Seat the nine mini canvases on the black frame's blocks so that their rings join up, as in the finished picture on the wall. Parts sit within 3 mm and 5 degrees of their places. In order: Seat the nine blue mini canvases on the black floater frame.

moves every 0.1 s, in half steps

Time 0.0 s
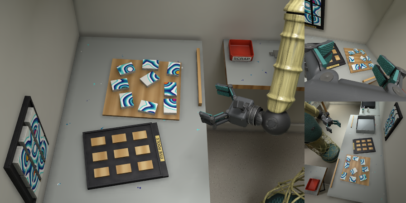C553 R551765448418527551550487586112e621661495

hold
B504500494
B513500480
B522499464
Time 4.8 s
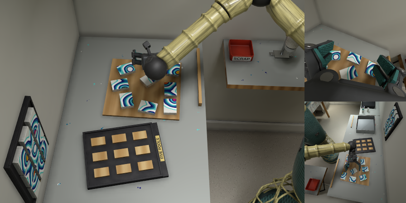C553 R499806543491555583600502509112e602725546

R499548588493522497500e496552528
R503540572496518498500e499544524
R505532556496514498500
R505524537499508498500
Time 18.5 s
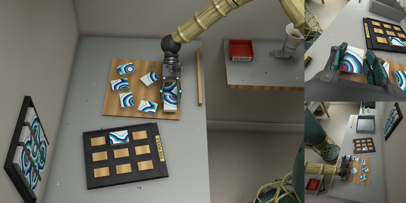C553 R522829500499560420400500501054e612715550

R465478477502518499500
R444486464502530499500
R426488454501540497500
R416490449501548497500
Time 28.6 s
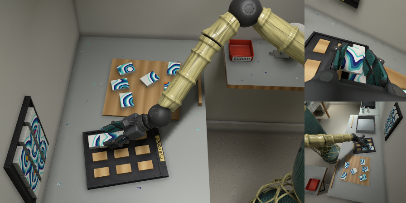C553 R461825447419558495490493599054e583729520

R452512438503486501500e468520445
R467512459502492499500e478520464
R482512476500494500500e486514478
R492506491
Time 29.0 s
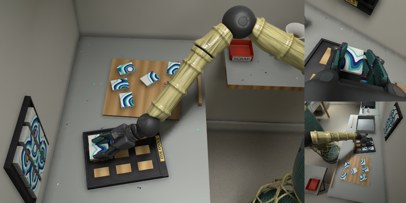C553 R453828437419558490482492598054e577732510

R499502498
hold
hold
hold
R500504500
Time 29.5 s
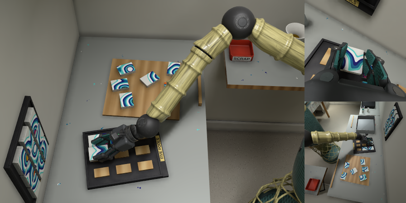C553 R453828437419558489482492598054e577733510

R500508500
R500512500
R500510500
R500510500
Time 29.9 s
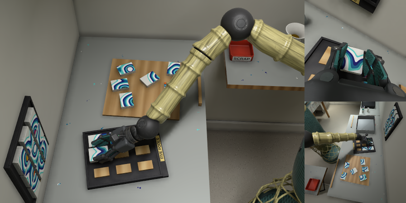C553 R452831437419558490482492598054e577735510

R500510500
R502508499
R503506501
R501504502
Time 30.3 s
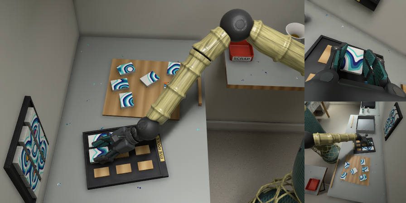C553 R453832437419558490482492598054e576736511

R501506502495500503500
R502508503489500505500
R502508503485500507500
R502508503
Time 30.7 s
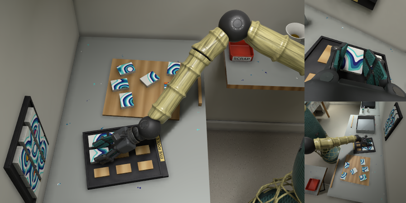C553 R453834438417554485482499598054e577743517

R500508500
R500504500500500500500
hold
hold
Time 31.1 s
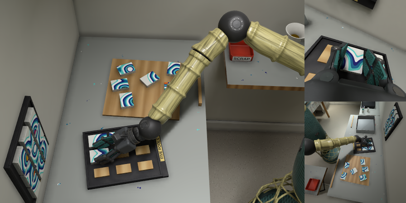C553 R453835438417554485482500598054e576745519

R502500499500500500510
R501498497500500500504
R499488498
R500476500
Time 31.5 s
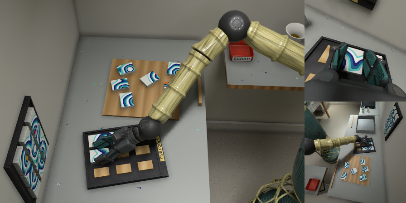C553 R453833438417554485482500598058e577744519

R502464499
R501462502500502500526
R504470521500510500500
R506480543500522500500
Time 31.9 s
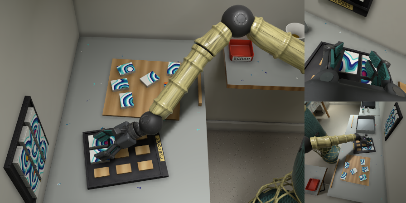C553 R454826441416554490487500599083e579738519

R509484570499534498500e510476505
R513486589501544497500
R516488604502550499500
R516492613501556497500
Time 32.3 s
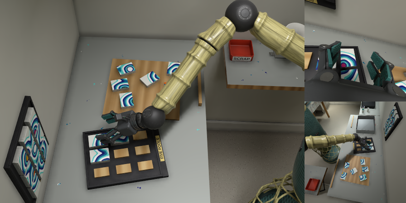C553 R457823461418555517521500598084e581734521

R517496617499558498500
R516496615500558500500
R516498615502556499500
R516500615501556497500e497502495
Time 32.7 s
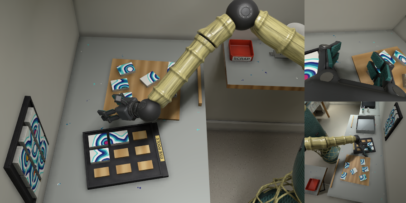C553 R460823487433556549559500581084e582733523

R516502615499556498500
R516502613500556500500
R517506614502556499500
R516510613501556497500
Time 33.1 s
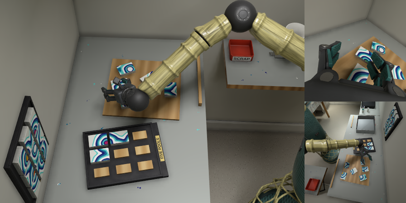C553 R464824512459557571587500550084e581737524

R514512597499550498500
R514512579500540500500
R510512553500528500500
R504508533500518500500
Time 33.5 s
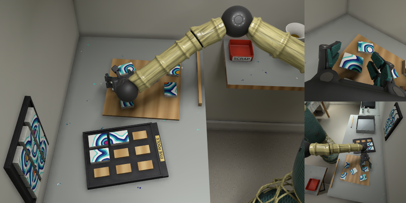C553 R466826528480558579597500525084e579743524

R501506513
R500502504
hold
R500498500
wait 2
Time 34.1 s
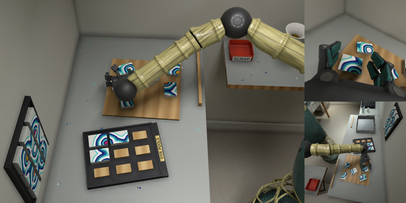C553 R466827529481558580597500523084e579745524

R501516497
R501532497
R500536500
R500526500
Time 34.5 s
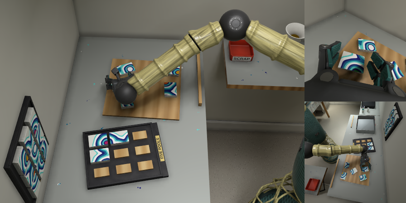C553 R466832529481558580597500523084e578748523

R502518499
R500512500
R500506500
hold
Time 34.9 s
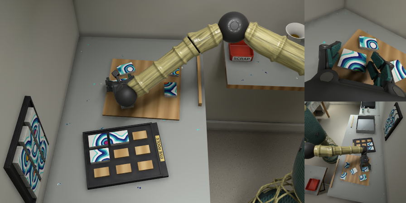C553 R466836529481557580597500523084e577750523

R502498499500500500482
hold
hold
hold
